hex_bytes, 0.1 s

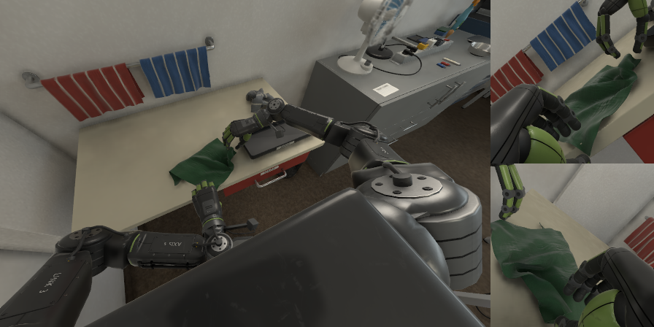R -51 532 422, -41 91 -12, -87 -42 -27, 25, tips 15 27 124, 21 67 126, 4 67 126, -12 67 121, -27 70 109. L -121 552 225, -21 82 54, 29 58 -76, 29, tips 15 -25 124, 21 -69 125, 4 -69 125, -13 -69 121, -28 -71 110. Base. Head -26 57. Camera 1348, 0 84 54, 100 0 0

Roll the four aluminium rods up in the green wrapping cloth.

802805828800800800BCE8008008008008008008008008008008008008008008007FA81982F800800800B1C800800800800800800800800800800800800800800800800800800800800
